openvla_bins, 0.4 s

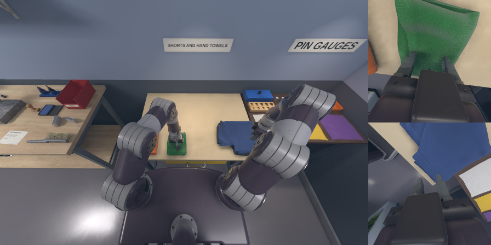R 439 86 778, 0 56 83, 50 -72 48, 35. L -56 164 937, 1 55 84, 100 -1 0, 70. Base. Head 0 56. Camera 1699, 0 -56 -83

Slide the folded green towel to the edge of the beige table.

128 128 128 128 128 128 94 128 152 112 128 128 128 189 128 128 128 128 128
